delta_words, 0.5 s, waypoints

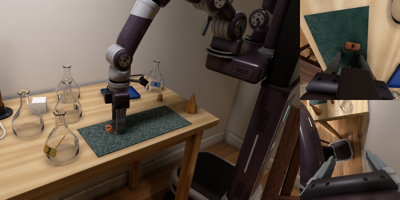R 349 250 1317, -28 91 -31, -67 5 74, 94. L -63 448 712, 3 100 2, -33 -1 95, 55. Base. Camera 477, 4 45 89, 100 -10 0

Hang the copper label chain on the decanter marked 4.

R right 0 L left 2 down 3 away 1 tipaway 0 close 53 B500500500
